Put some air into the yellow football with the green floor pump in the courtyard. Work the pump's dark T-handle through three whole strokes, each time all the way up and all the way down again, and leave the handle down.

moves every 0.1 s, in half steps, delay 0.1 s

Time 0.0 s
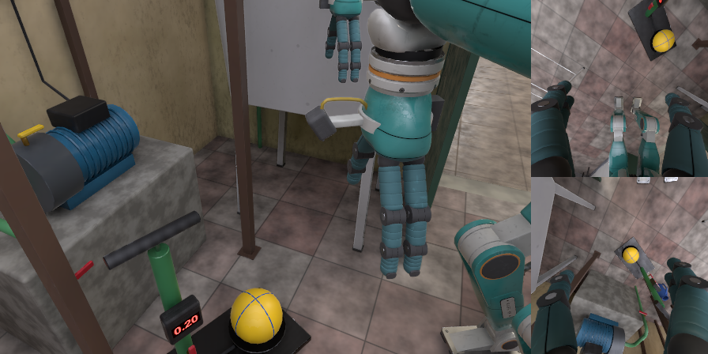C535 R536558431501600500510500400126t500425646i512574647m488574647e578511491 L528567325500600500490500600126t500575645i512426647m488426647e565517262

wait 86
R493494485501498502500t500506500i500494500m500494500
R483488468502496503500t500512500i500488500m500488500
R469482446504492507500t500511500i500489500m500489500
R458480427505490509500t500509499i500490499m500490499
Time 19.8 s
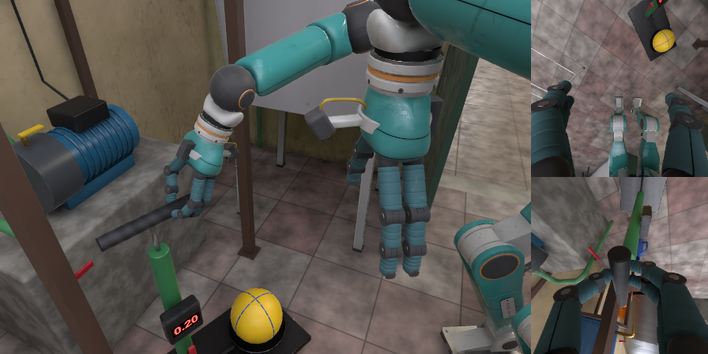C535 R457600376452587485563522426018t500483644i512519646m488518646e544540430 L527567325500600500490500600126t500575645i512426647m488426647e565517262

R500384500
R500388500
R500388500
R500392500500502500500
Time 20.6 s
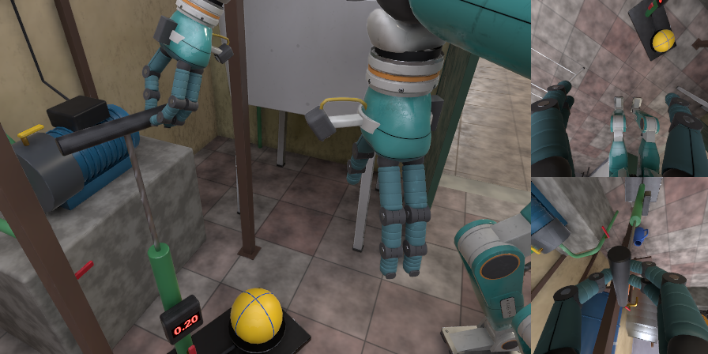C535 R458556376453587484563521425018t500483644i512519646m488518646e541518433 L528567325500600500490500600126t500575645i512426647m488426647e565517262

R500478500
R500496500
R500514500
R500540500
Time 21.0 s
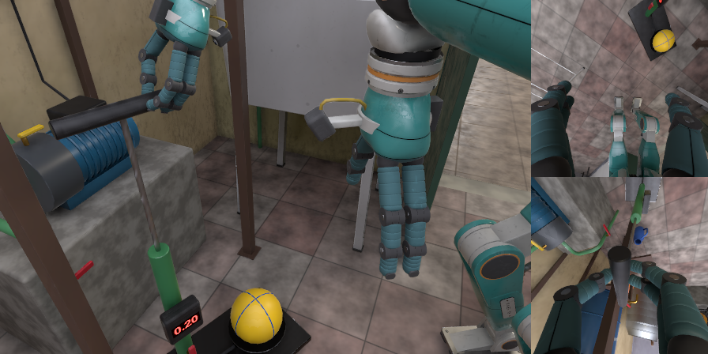C535 R457551376453587485563521426018t500483644i512519646m488518646e541516432 L527567325500600500490500600126t500575645i512426647m488426647e565517262

R500578500e500532504
R500608500
R500620500502500499500
R500626500
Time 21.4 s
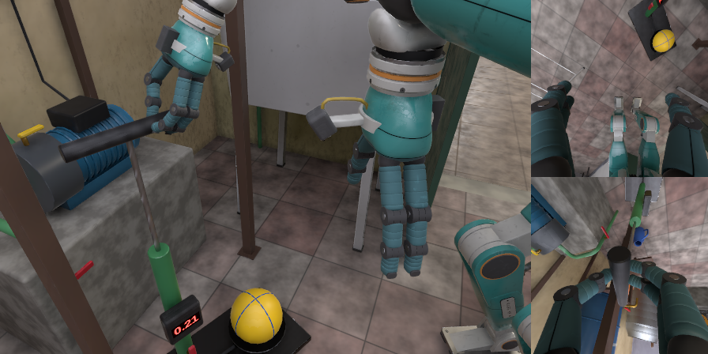C535 R457563376452586484563522425018t500483644i512518646m488518646e541522434 L528567325500600500490500599126t500575645i512426647m488426647e565517262

R500628500
R503628501
R503628501
R503624501
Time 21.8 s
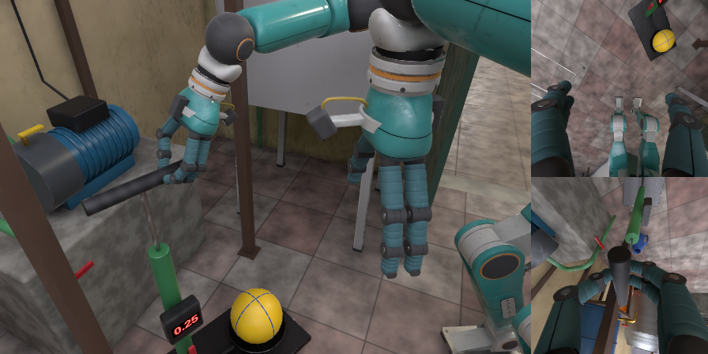C535 R457587376452586484563522425018t500483644i512518646m488518646e543534433 L528567325500600500490500600126t500575645i512426647m488426647e565517262

R503614501
R503596501
R503572501502500499500
R503550501
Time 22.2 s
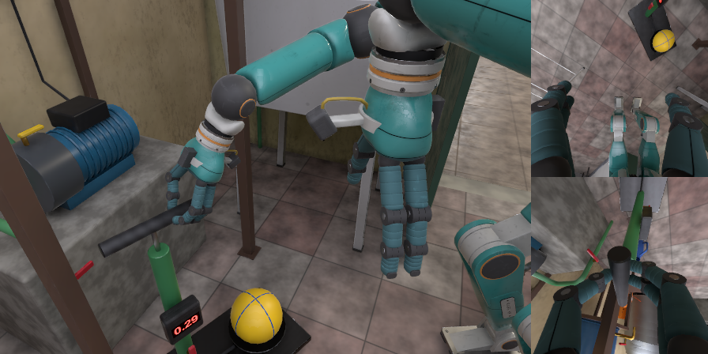C535 R457609376452586484563522425018t500483644i512519646m488518646e545544427 L528567325500600500490500599126t500575645i512426647m488426647e565517262

R503532501
R503516501
R503492501
R503466501e491480512
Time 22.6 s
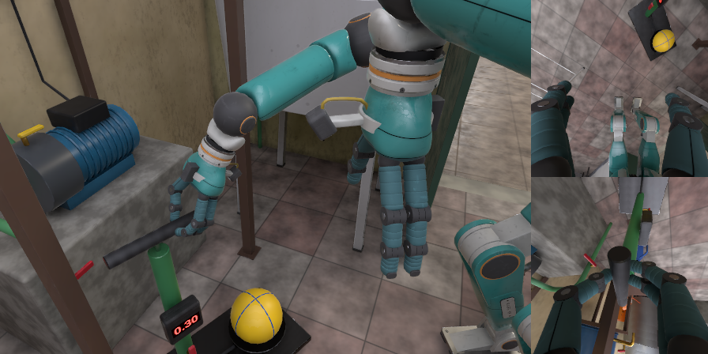C535 R457614376452586484563522425018t500483644i512519646m488518646e546547425 L528567325500600500490500600126t500575645i512426647m488426647e565517262

R502430499t500528485i500476489e487462524
R502402499e485452530
R502392499e486448527
R500386500e489446521
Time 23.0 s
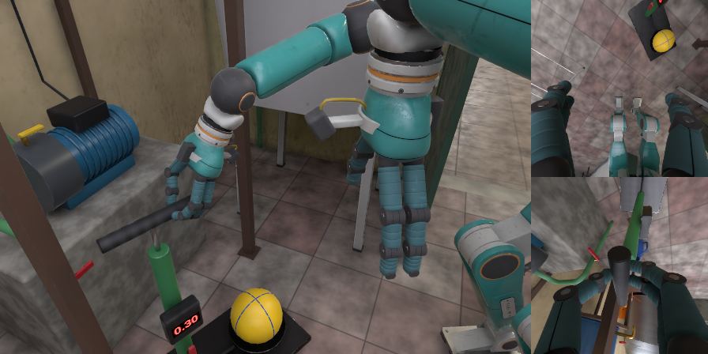C535 R457601376452587485563522425018t500483644i512519646m488518646e544540430 L528567325500600500490500599126t500575645i512426647m488426647e565517262

R500384500e490446515
R500384500e493448511
R500384500e491442505
R500388500e493442500
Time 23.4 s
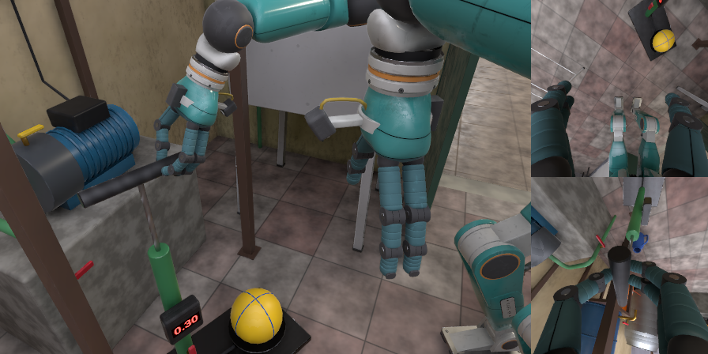C535 R457577376452587485563522426018t500483644i512519646m488518646e542529433 L528567325500600500490500599126t500575645i512426647m488426647e565517262

R500398500e494448494
R500416500e499462494
R498442501e498472492
R498462501e499478494
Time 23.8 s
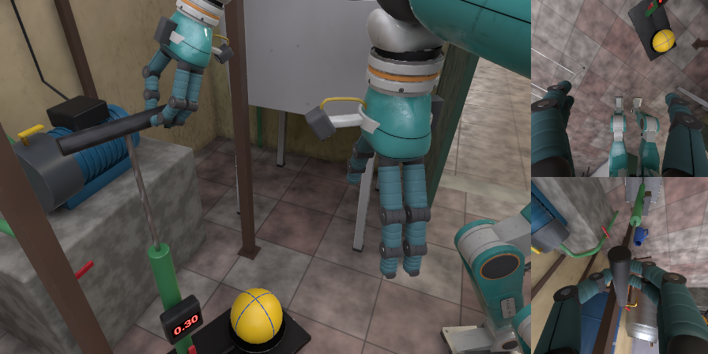C535 R457556376452587484564522426018t500483644i512519646m488518646e541518433 L528567325500600500490500600126t500575645i512426647m488426647e565517262

R500478500e501490497
R500488500e501496497
Re499494498
hold
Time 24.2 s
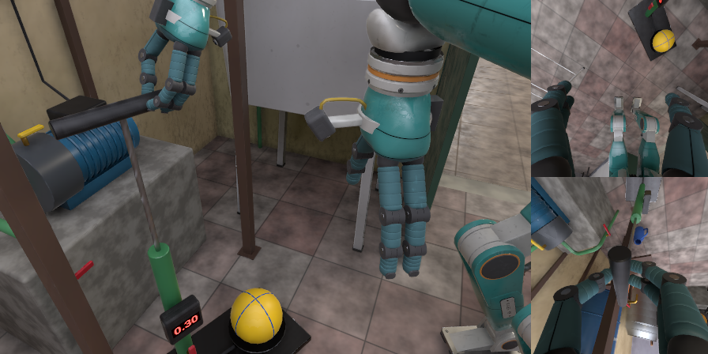C535 R457551376453587485564521426018t500483644i512519646m488518646e541516432 L527567325500600500490500599126t500575645i512426647m488426647e565517262

hold
hold
Rt500527486i500475488m500477490
hold
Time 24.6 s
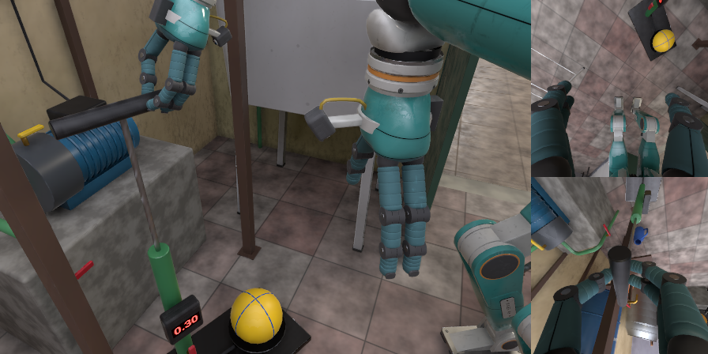C535 R458551376453587485564521426018t500483644i512519646m488518646e541516432 L527567325500600500490500600126t500575645i512426647m488426647e565517262

hold
hold
hold
R500508500
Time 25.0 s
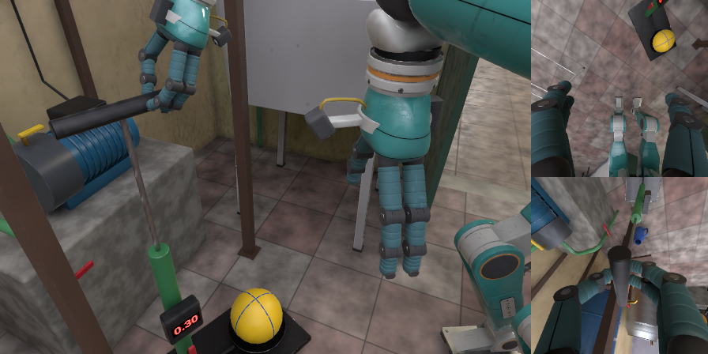C535 R458551376453587485564521426018t500483644i512519646m488518646e541516432 L527567325500600500490500600126t500575645i512426647m488426647e565517262

R500530500
R500566500
R500602500
R500620500
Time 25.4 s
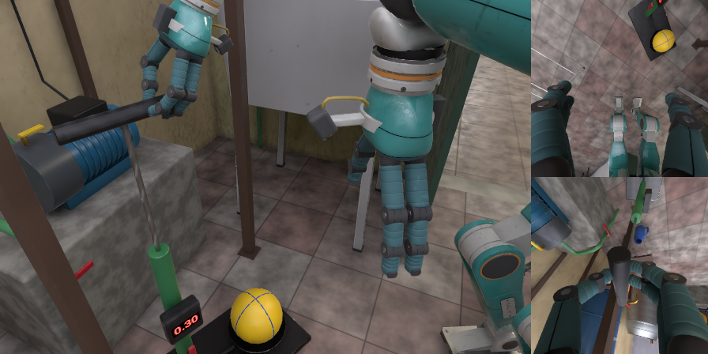C535 R457556376452586484563522426018t500483644i512518646m488518645e541519433 L528567325500600500490500599126t500575645i512426647m488426647e565517262

R500626500e505556497
R500628500e506556491
R501628502e509558488
R503628501e508560479
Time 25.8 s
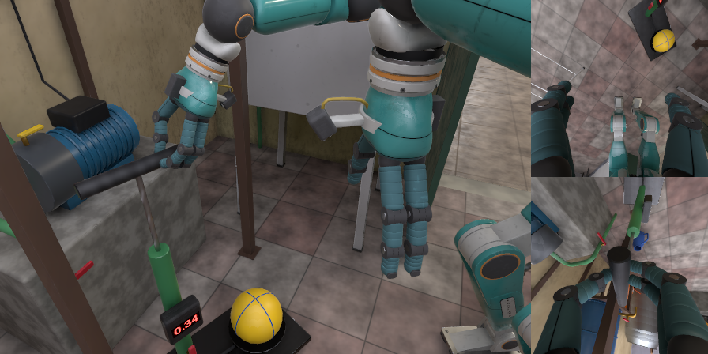C535 R457579376452586484563522426018t500483644i512518646m488518645e542530433 L528567325500600500490500600126t500575645i512426647m488426647e565517262

R503628501e511560472
R503616501e511556468
R503600501e510546466
R503578501e507534470
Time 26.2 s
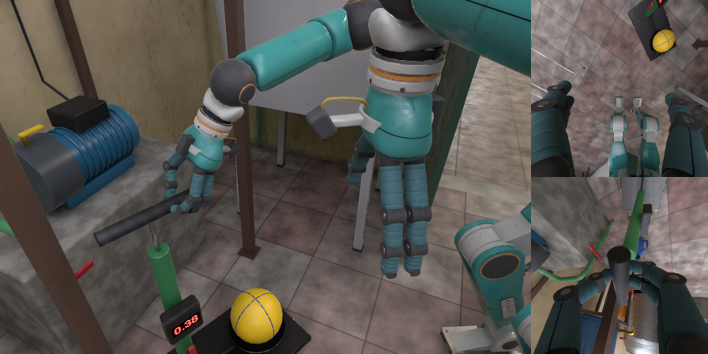C535 R457603376452586485563522425018t500483644i512518646m488518645e544541429 L528567325500600500490500600126t500575645i512426647m488426647e565517262

R503556501e504524476
R503538501e503518482
Re501508490
R503498501
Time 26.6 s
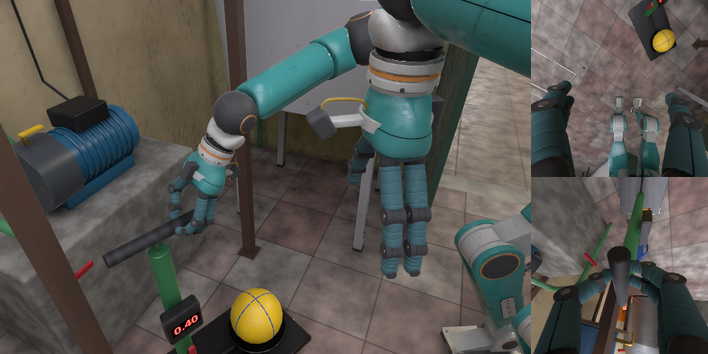C535 R457614376452586485563522425018t500483644i512518646m488518645e546546425 L528567325500600500490500600126t500575645i512426647m488426647e565517262

R503474501
R503440501
R501410502
R500394500
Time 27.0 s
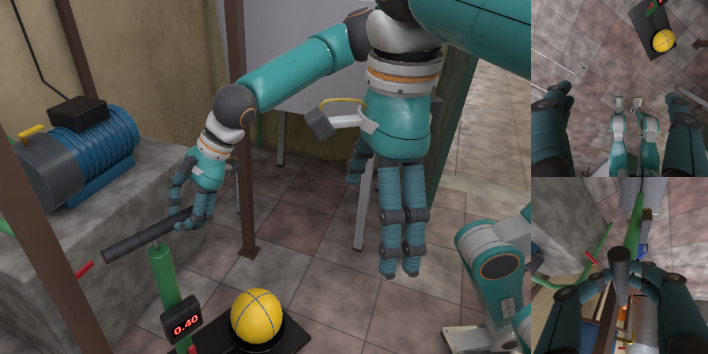C535 R457608376452586485563522425018t500483645i512518646m488518645e545544428 L527567325500600500490500600126t500575645i512426647m488426647e565517262

R500388500
R500384500e487440517
R500384500e488440512
R500384500e491442505
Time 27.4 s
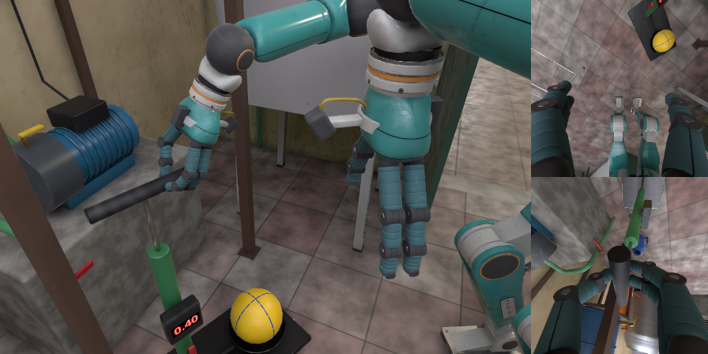C535 R457585376452587485563522426018t500483645i512518646m488518645e542533433 L527567325500600500490500599126t500575645i512426647m488426647e565517262

R500384500e493442500
R498394501e495448496
R498410501e496456493
R498434501e499468494
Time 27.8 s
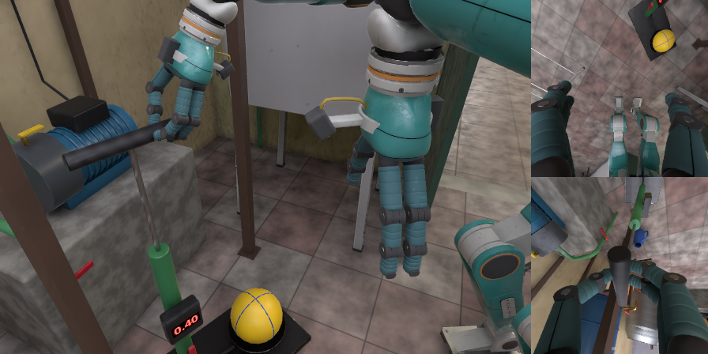C535 R457561376452587485563522426018t500483644i512518646m488518645e541521433 L528567325500600500490500599126t500575645i512426647m488426647e565517262

R498454501e499476494
R498474501e499484494
Re501496497
R498508501
